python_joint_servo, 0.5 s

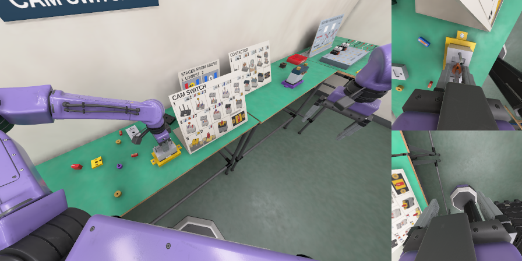R joints 149 60 44 97 77 118 -153, 480 -360 258, 0 0 -100, -64 -76 0, 94. L joints 137 48 38 122 -49 -75 32, 423 210 81, 0 0 -100, -70 -71 0, 30. Torso joints 726. Base. Camera 126 12 587, 63 10 -77, 16 -99 0
right.servo_j([2.602, 1.046, 0.773, 1.690, 1.343, 2.052, -2.662])
right.gripper.move(0.094)
left.servo_j([2.392, 0.830, 0.656, 2.135, -0.853, -1.309, 0.560])
left.gripper.move(0.030)
torso.move(0.726)
base.move(0.000, 0.000, 0.000)

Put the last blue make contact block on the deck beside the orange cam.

right.servo_j([2.600, 1.043, 0.774, 1.686, 1.344, 2.052, -2.663])
left.servo_j([2.536, 0.845, 0.710, 2.062, -0.615, -1.520, 0.484])
base.move(0.000, 0.000, -0.001)
